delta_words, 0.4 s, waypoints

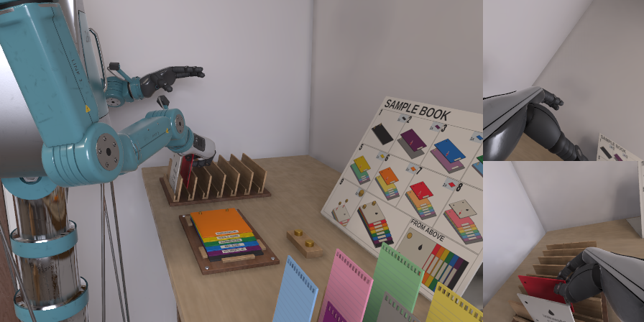R -128 286 1125, -33 56 76, 94 20 27, 0, tips 15 41 123, 21 52 124, 2 52 125. L -154 98 1241, 75 6 -66, -63 34 -70, 96, tips 15 12 123, 21 -106 124, 4 -106 125. Base. Camera 384, 0 25 97, 100 1 0

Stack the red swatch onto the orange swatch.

R right 7 up 13 near 16 tipaway 0 open 1t505535480i497479488m504487493 L right 0 B500500500
